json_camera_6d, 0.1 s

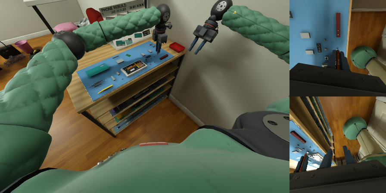R 304 -287 605, -39 73 55, 62 66 -43, 34. L 97 -339 707, 0 56 83, 42 75 -51, 12. Base. Camera 505, 0 -55 -83
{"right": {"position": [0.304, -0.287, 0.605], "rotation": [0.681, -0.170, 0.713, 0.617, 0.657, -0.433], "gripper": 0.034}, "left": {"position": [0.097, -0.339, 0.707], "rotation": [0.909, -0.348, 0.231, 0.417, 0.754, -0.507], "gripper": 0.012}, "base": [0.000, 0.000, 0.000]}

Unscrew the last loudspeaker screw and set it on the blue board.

{"right": {"position": [0.304, -0.287, 0.605], "rotation": [0.681, -0.170, 0.713, 0.617, 0.657, -0.433], "gripper": 0.034}, "left": {"position": [0.123, -0.355, 0.718], "rotation": [0.995, -0.083, 0.054, 0.099, 0.831, -0.548], "gripper": 0.000}, "base": [0.000, 0.000, 0.000]}
